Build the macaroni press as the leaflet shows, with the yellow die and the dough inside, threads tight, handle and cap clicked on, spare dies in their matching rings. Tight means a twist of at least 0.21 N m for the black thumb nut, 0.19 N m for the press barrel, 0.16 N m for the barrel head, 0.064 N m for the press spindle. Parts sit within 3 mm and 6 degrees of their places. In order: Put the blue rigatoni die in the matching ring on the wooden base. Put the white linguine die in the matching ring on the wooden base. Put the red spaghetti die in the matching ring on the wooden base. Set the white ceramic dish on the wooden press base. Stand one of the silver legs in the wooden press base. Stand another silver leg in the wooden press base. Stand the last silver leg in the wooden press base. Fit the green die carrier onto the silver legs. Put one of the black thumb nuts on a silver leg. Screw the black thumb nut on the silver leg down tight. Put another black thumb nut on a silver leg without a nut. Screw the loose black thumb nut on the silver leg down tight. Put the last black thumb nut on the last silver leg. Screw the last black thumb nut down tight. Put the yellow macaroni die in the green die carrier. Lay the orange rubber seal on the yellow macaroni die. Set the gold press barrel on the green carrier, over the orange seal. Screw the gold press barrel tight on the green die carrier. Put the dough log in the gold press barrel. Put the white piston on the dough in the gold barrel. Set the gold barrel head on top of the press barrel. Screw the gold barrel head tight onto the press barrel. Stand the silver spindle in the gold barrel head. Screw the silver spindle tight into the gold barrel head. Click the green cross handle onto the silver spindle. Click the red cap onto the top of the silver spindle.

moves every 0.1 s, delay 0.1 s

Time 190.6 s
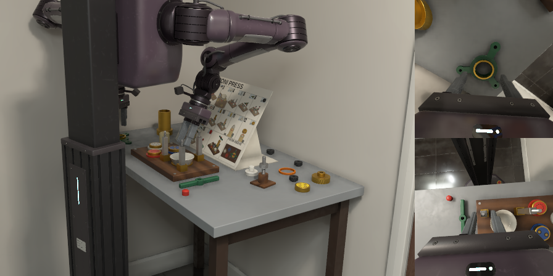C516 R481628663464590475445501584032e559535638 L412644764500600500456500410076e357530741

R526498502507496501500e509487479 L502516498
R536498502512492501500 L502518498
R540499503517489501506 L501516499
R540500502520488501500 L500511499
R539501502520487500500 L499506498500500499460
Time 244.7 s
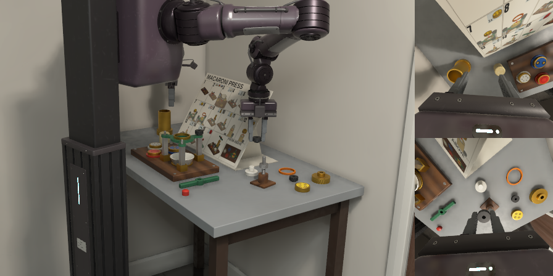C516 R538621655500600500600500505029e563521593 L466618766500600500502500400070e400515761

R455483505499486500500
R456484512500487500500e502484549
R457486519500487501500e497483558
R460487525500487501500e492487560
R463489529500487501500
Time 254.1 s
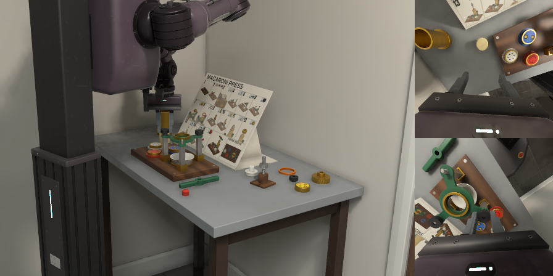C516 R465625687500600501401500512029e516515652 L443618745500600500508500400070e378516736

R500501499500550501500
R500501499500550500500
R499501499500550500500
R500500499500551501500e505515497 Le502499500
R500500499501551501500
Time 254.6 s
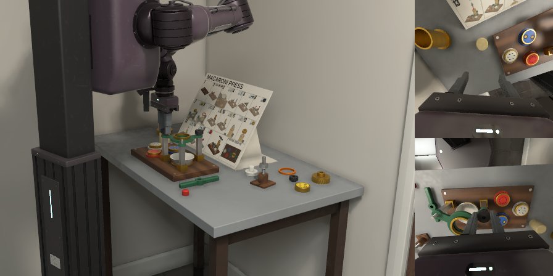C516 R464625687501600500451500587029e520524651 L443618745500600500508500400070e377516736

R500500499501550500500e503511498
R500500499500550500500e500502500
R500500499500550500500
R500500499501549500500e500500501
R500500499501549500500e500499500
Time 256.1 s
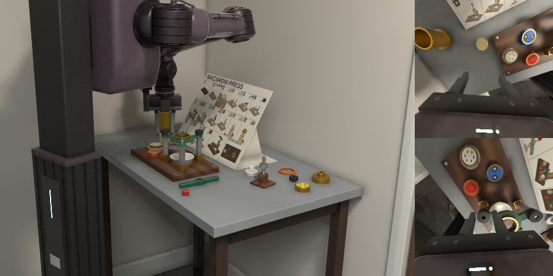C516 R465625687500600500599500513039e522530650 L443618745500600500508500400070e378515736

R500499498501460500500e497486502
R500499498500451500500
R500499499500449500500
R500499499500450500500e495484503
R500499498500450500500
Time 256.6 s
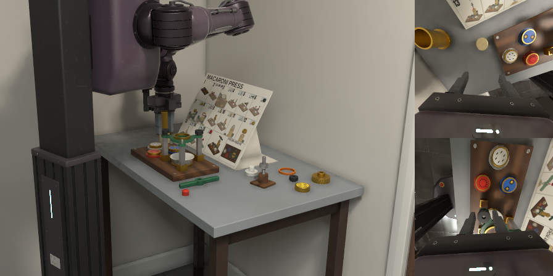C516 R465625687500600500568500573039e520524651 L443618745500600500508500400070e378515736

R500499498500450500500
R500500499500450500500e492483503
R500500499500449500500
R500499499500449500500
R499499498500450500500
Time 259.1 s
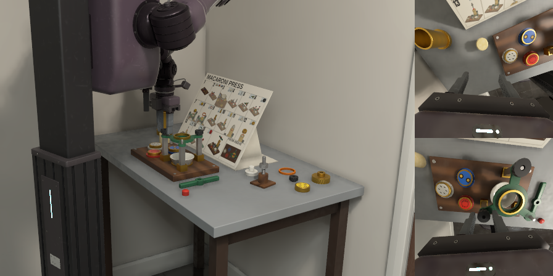C516 R465625687500600500569500427039e507503654 L443618745500600500508500400070e378515736

R500499498500500500462
hold
hold
hold
hold
hold
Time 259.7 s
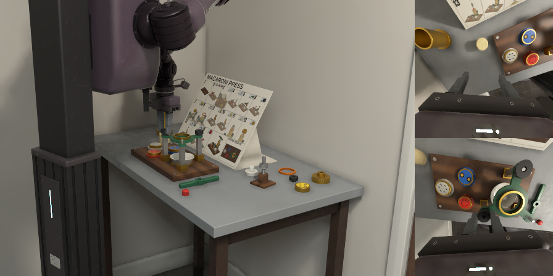C516 R465625687500600500570500429028e507503654 L443618745500600500508500400070e378515736

hold
hold
R500500499500521500500
R500500499500543500500
R500500499500550500500
R500500499501550500500
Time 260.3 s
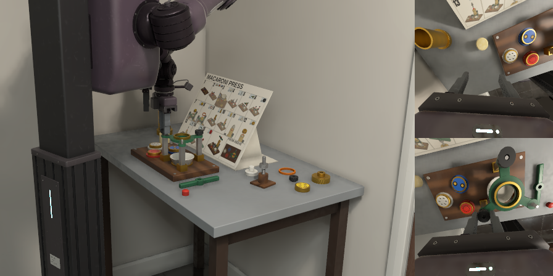C516 R464625687501600500536500407027e510506654 L443618745500600500508500400070e378515736

R500500499501551500500
R500500499500550500500
R500500499501550500500
R500500499501550500500
R500500499501551500500
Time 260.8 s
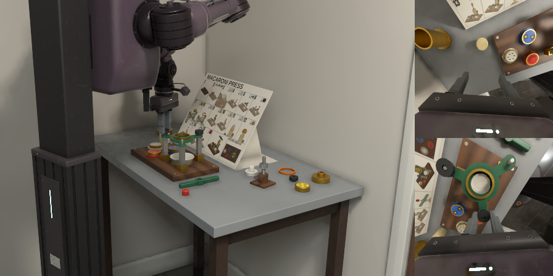C516 R464625687500600500444500417027e516515653 L443618745500600500508500400070e378515736

R500500499501551500500
R500500499501550500500
R500500499501550500500
R500500499501550500500e505514498
R500500499500551500500
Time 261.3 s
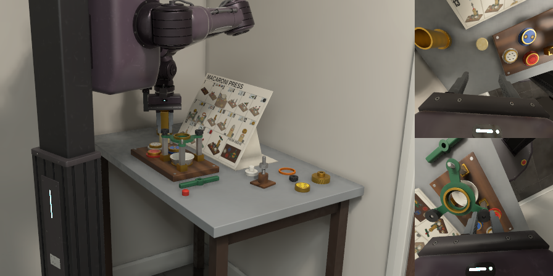C516 R464625687500600500400500498027e520525651 L443618745500600500508500400070e378515736

R500500499500551500500e501507500
R500500499501550500500e500501500
R500500498501550500500e500498501 Le501503501
R500500499500551500500e499499501
R500500499500550500500e500502500
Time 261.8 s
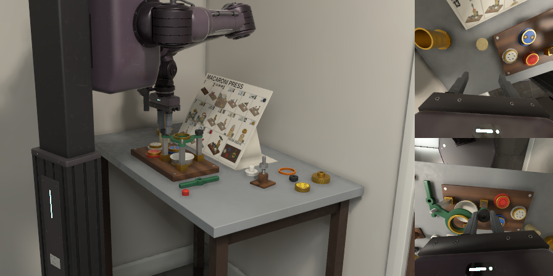C516 R465625687500600500441500581027e521528650 L443618745500600500508500400070e378515736

R500500499500550500500e499500501
R500500498500550500500e500500500
R500500498500550500500e499499502
R500500499500551500500
R500500499500551500500e499500501
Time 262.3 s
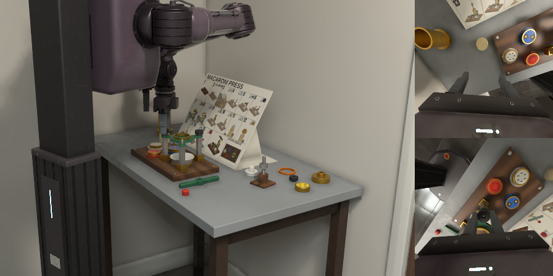C516 R465625687500600500531500595027e521528650 L443618745500600500508500400070e377516736

R500500499500550500500
R500500499500550500500e499501501
R500500499500551500500e499499501
R500500499500547500511
R500500499500529500500
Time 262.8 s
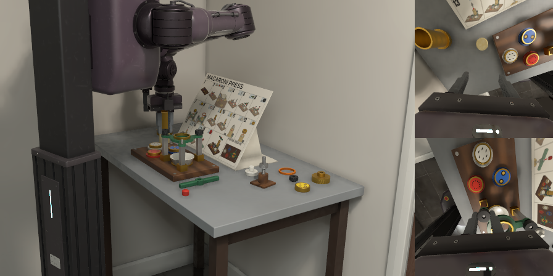C516 R465625687500600500596500529027e521528650 L443619745500600500508500400070e377516736

R500500499500510500500
hold
R500499498500496500500
R500499498500479500500
R500499498501460500500e498487503
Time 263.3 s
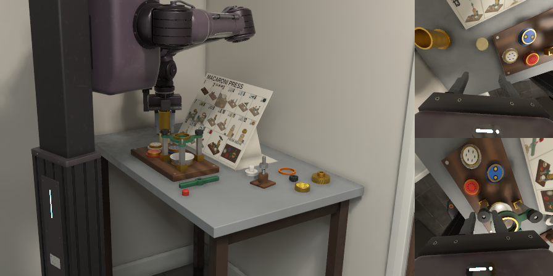C516 R465625687500600500598500519038e521530650 L443618745500600500508500400070e377516736

R500499499500451500500
R500500499500450500500
R500500498500450500500e495484503
R500499498500450500500
R500499499500449500500
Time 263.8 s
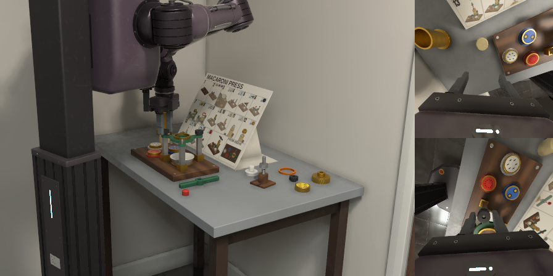C516 R464625687500600500545500589038e519522651 L443618745500600500508500400070e377516736

R500499499500449500500e492483503
R500499498500450500500
R500499499500450500500
R500499499500450500500e489483503
R500500498500450500500
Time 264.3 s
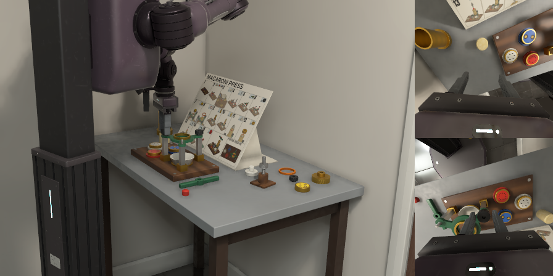C516 R465625687500600500452500588038e515514653 L443618745500600500508500400070e377516736

R500499499500450500500
R500499499500450500500
R500499499500450500500e496493500
R500500498500450501500e499500500
R500499499500449501500e499499500
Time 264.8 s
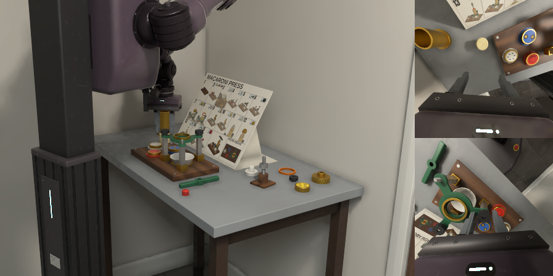C516 R464625687500600500401501512038e509506654 L443619745500600500508500400070e377516736

R501499499500450500500e501501500
R500499499501450500500e500500500
R500500499501450500500e500500500
R500499499500449500500e499502501
R500499498499450500500e500503501
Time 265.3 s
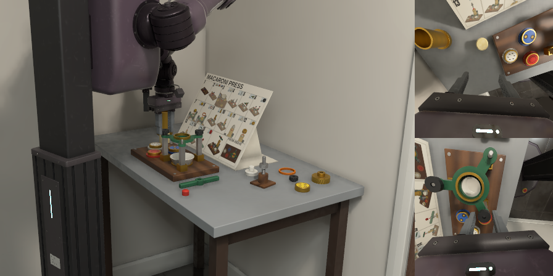C516 R465626687500600500433501426038e509506654 L443618745500600500508500400070e377516736

R500499498500450500500e502503500
R500500499500450500500e502502500
R500500499500449500500e498500501
R500500498500450500500e501501500
R500499499500450500500
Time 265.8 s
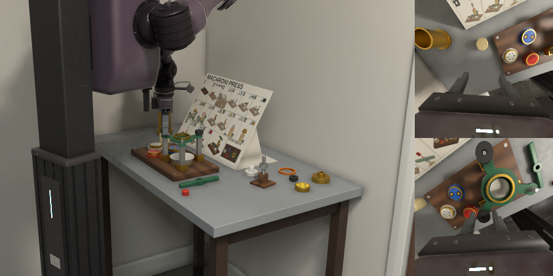C516 R465626687500600500523500403038e509506654 L443618745500600500508500400070e377516736

R500499499500453500500
R500499499500471500500
R500499498500490500500
hold
R501500498500500500462
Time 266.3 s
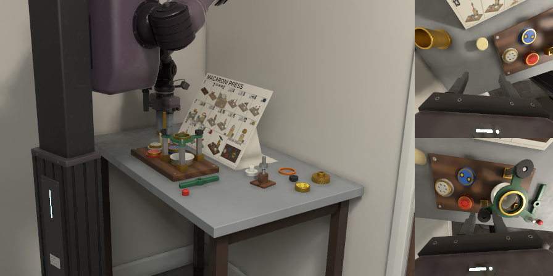C516 R464625687500600500570500429038e507503654 L443618745500600500508500400070e377516736

hold
hold
R499499499
hold
hold
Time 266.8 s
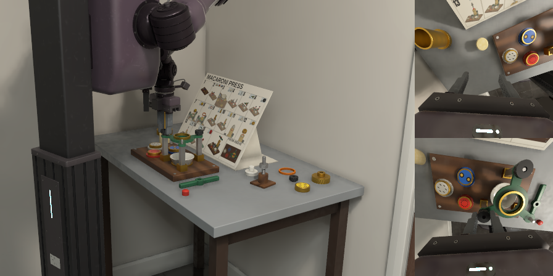C516 R465625687500600500570500428028e507503654 L443618745500600500508500400070e377516736

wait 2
R500499499501521500500
R500499499501543500500
R500499499501550500500
R500499499501550500500
R500499499501550501500
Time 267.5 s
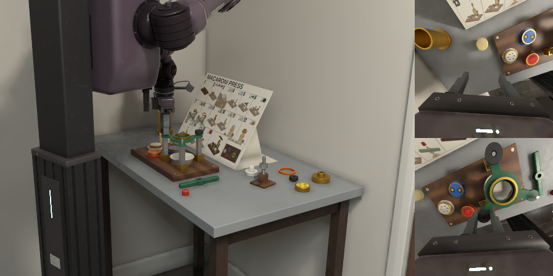C516 R465625687501600500517500402028e511508654 L443618745500600500508500400070e377516736

R500499499501551501500
R500499499501550500500
R500499499500550500500
R500499499500550500500
R500499499501550500500
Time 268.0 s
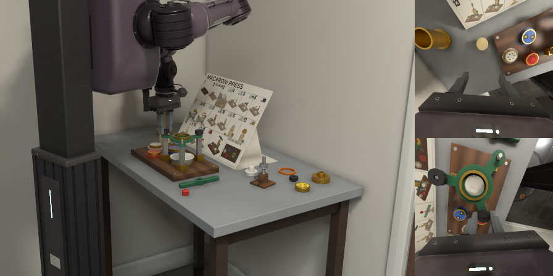C516 R465626687500600500429500429028e517517652 L443618745500600500508500400070e377516736

R500499499501550500500
R500499499500551500500
R500500499500551500500
R500500499500550500500
R500500499500550500500e501505500 Le502502501
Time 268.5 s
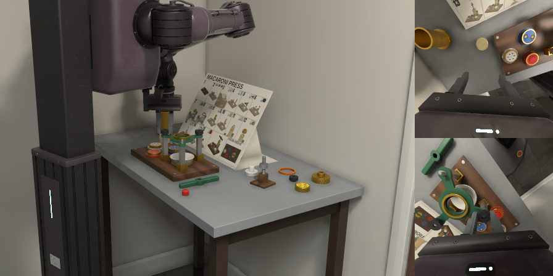C516 R465626687500600500401500517028e521527650 L443618745500600500508500400070e377516736

R500500499500550500500e498499502
R500500499500551500500e499498501
R500500498500551500500e500501500 Le503497500
R500500498501550500500e500502501
R500500498501550500500e500500501
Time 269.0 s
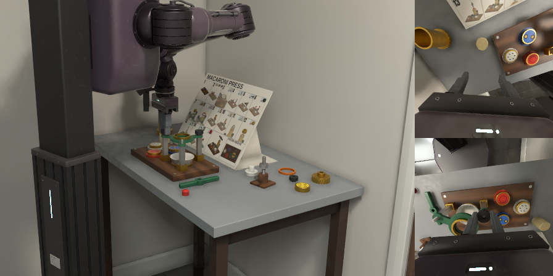C516 R464626687500600500457500590028e521528650 L443618745500600500508500400070e377516736

R500500499500550500500
R500500499500550500500e499502501
R500500499500551500500e501500499
R500500499500551500500e499497501 Le502502501
R500500499501550500500e500500500
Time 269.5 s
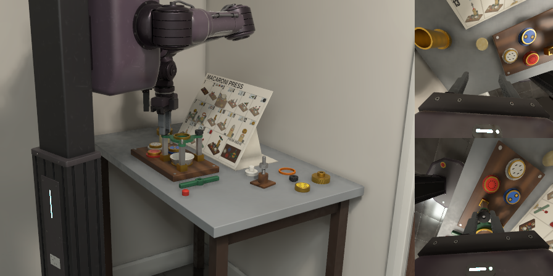C516 R464626687500600500549500587028e521529650 L443619745500600500508500400070e377516736

R500500499501550500500e500500500
R500500498500551500500e500502500
R500500498500547500510
R500500498500529500500
R500500498500510500500
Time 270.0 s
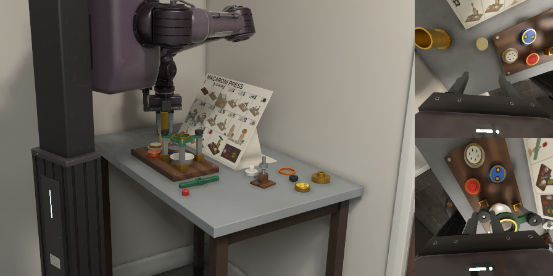C516 R464626687500600500599500516028e521530650 L443619745500600500508500400070e377516736

hold
hold
R500499499
R500499499500497500500
R500499499500479500500e497491503
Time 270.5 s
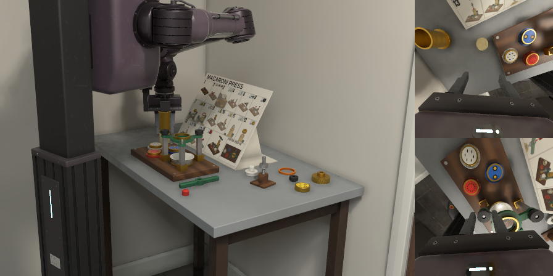C516 R465626687500600500599500513038e522531650 L443618745500600500508500400070e377516736

R500499499500459500500 Le503498500
R500499499500451500500
R500499499500450500500
R500499498500450500500
R500499498500450500500e494483503
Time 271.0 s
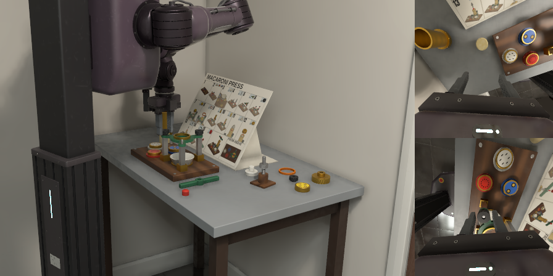C516 R464626687500600500561500580038e520524651 L443618745500600500508500400070e377516736

R500499499500450500500
R500499499500449500500
R500500498500450500500e491483503
R500500498500450500500
R500499499500450500500
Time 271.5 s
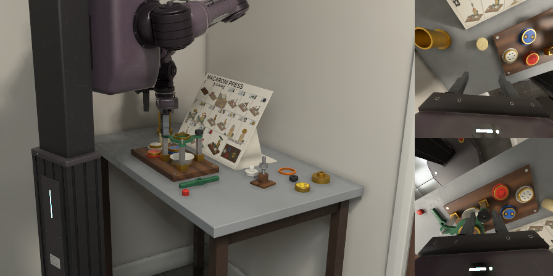C516 R465626687501600500470500595038e515515653 L443618745500600500508500400070e378516736

R500499499500450501500
R500499499500450500500e488483502
R500499499500449500500
R500499499500449500500e495494501
R500499498500450500500e503504500
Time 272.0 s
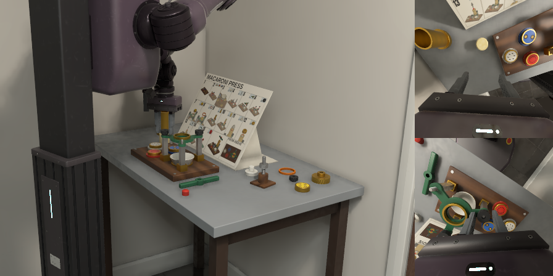C516 R465626687501600500405501530038e509506654 L443618745500600500508500400070e378516736

R501499499500450500500e502503500
R501500499500450500500e501501500
R500500499500450500500e501501500
R499499498500450500500e500499500
R500499498500449500500e501501500
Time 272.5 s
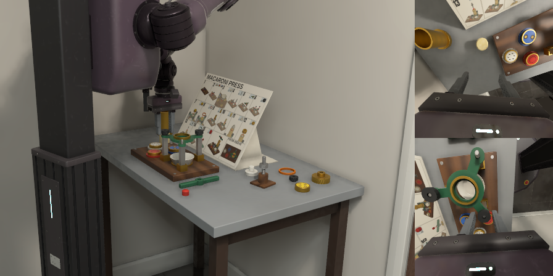C516 R465626687501600500420501440038e510507654 L443618745500600500508500400070e378516736

R500500499500450500500e500500500
R500500499500450500500e500499500
R500499498500450500500e501501500
R500499499500450500500e500499500
R500500499500450500500e499501501
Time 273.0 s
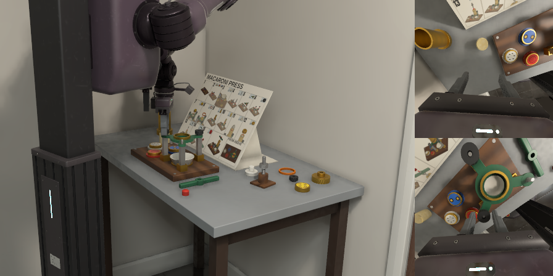C516 R464626687500600500503500400038e510506654 L443618745500600500508500400070e378516736

R500499499500449500500
R500499499500453500500e492491501
R500499498500471500500
R500500498500490500500
hold
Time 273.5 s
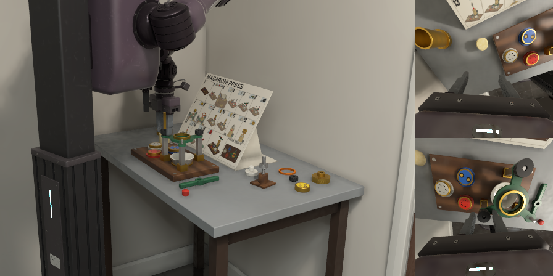C516 R464626687500600500570500428038e507504654 L443618745500600500508500400070e378516736

R500499499500500500462
hold
hold
hold
hold
hold
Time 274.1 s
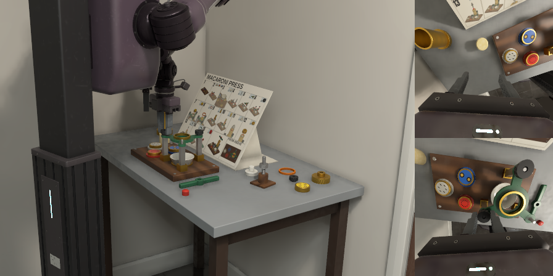C516 R465626687500600500570500429029e507503654 L443618745500600500508500400070e378516736

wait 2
R500500498500522500500
R500500498500543500500
R500500498500551500500
R500500499500551500500
R500500499500551500500
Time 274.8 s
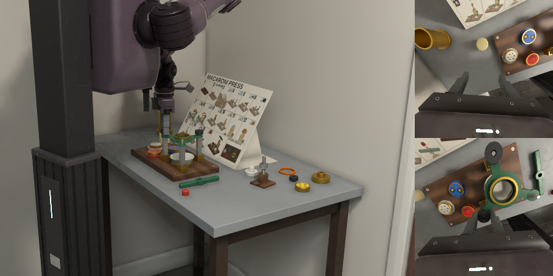C516 R465626687500600500516500401029e511508654 L443618745500600500508500400070e378516736

R500500499500552500500
R500500499500552500500
R500500499501551500500
R500500499501551500500
R500500499500551500500
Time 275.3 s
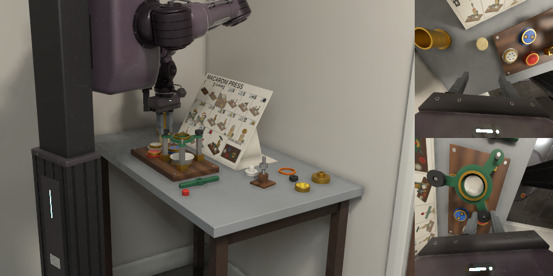C516 R465626687501600500428500431029e517518652 L443618745500600500508500400070e378516736

R500500499501551500500
R500500499501551500500
R500500499501551500500e504513498
R500500499501552500500
R500500499500552500500e501504499 Le502499500
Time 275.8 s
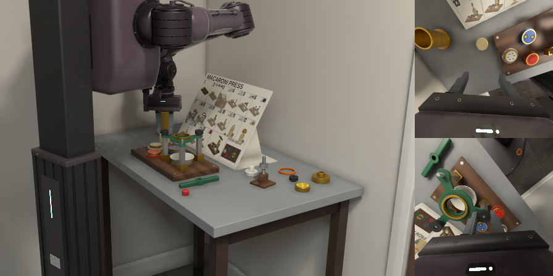C516 R464626687500600500402500521029e521527651 L443618745500600500508500400070e378516736

R500500499500551500500
R500500499501551500500e499501501
R500500499501551500500e500499500 Le501503501
R500500499500551500500e499498501
R500500499500551500500e499500501
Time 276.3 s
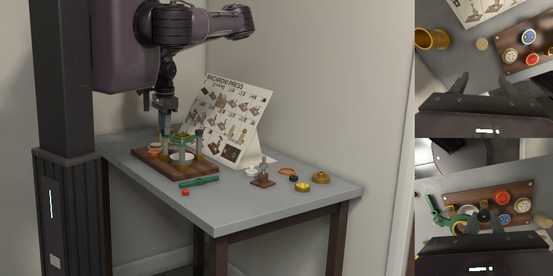C516 R464626687500600500462500593029e521529650 L443619745500600500508500400070e378515736

R500500499501551500500e500503500
R500500499501552500500e499501501
R500500499501552500500e500501500
R500500499501551500500e499499501
R500500499501551500500
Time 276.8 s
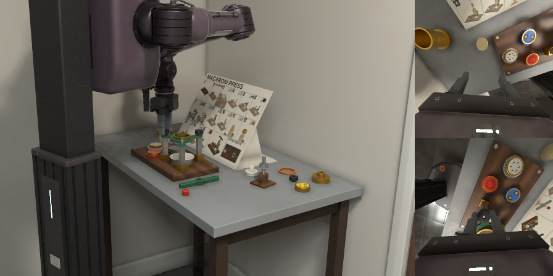C516 R464626687500600500555500583029e521529650 L443618745500600500508500400070e378516736

R500500498501548500500e500499501
R500500498500531500500
hold
R500500499500503500500
hold
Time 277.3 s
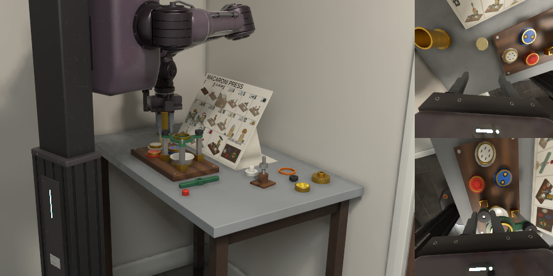C516 R465626687500600500591500542029e521528650 L443618745500600500508500400070e377516736

R500500499500501500510
R500500499500501500509
hold
hold
hold
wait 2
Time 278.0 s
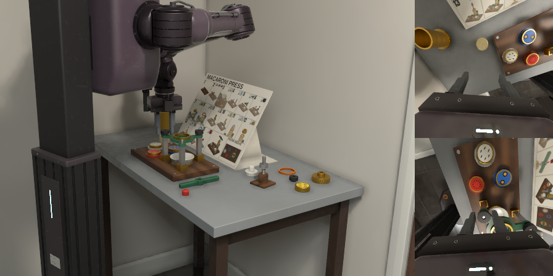C516 R464626687500600500591500541038e521529650 L443618745500600500508500400070e377516736

hold
R501487498501500500510e501490499 Le502500501
R503474497501499500500e503474497
R515467494500497500500e511466489
R528468490500496500500e517463480
R539475487500494500500e521465473
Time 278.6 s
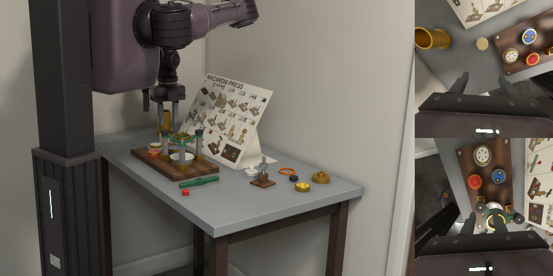C516 R469615686500600501590499544045e523519648 L443619745500600500508500400070e377516736

R545485484499493500500e524476469
R547492484499493500500e526488466
R548496484500492500500e524493465
R548500484500492500500e522497465
R548503484500491500500e521502465
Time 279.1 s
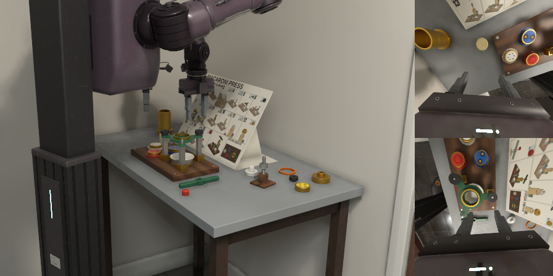C516 R494609678500600500583500556048e537507630 L443618745500600500508500400070e377517736

R547505484500491500500
R547506484500491499500
R547508485500490499500
R547510485500490500500
R546511485500491500500
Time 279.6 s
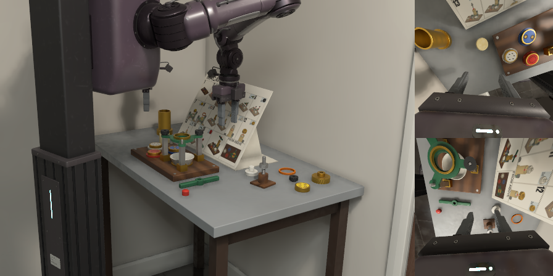C516 R520613671500600500572500570048e546509612 L443618745500600500508500400070e377516736

R546512485500491499500
R545514485500490499500e506512482
R544515486500490500500e506516483
R544518486501491500500e505519485
R544520486501492499500e504520488
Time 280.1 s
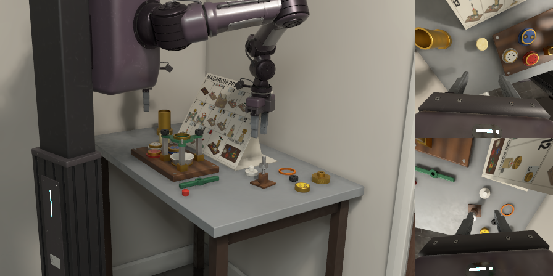C516 R545621664499600500558500582048e550514599 L443618745500600500508500400070e377516736

R542522486500492499500e503518493
R540525487500493500500e502520499
R537530488500494500500e502521503
R531534490500494499500
R520531493500495499500
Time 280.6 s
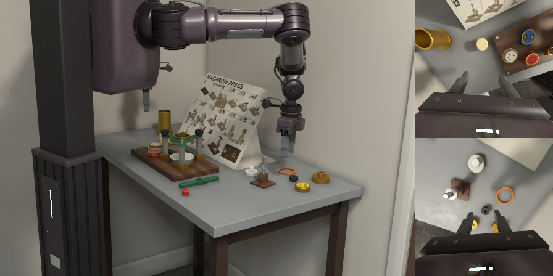C516 R568636657499600500547500589048e552525595 L443618745500600500508500400070e377516736

R510525496
R503517499501499499500
R499510500
hold
R499500499
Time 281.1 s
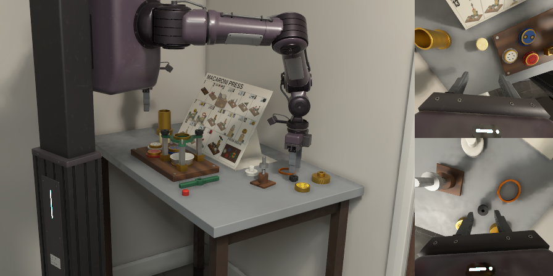C516 R572647656500600501543499590048e551531599 L443618745500600500508500400070e377516736

hold
hold
R499507498
R498514498499500500500
R498516498
R499513500
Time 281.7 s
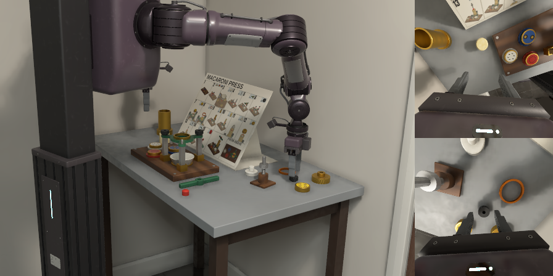C516 R572650655500600500543500590048e551533600 L443618745500600500508500400070e377516736

R500509499
R499505499e499510503
hold
hold
hold
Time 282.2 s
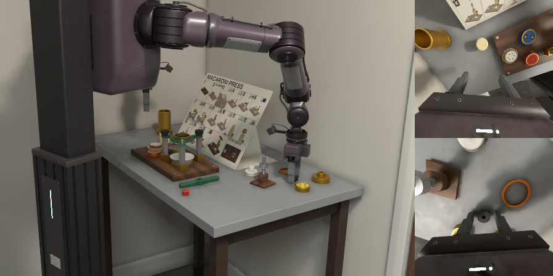C516 R572655655500600500543500590048e550537601 L443618745500600500508500400070e377516736

R499499500500500500460
R499500499500500500460
R499500499500500500460
hold
R499499499500500500466
